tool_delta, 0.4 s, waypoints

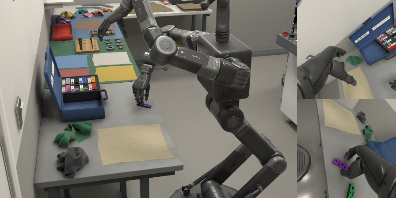R -33 923 1879, 1 100 1, -48 1 -88, 40, tips 15 19 124, 23 74 126, 6 74 125, -10 40 66, -21 39 60. L -161 526 1728, 0 100 0, 98 0 20, 96, tips 15 12 123, 21 -106 124, 4 -106 125, -13 -107 122, -28 -104 102. Base. Camera 1808, 0 44 90, 100 1 0

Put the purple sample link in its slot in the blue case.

R499501521499500500499t500501501i500500500m500500500r500500501l500500500 B500500500
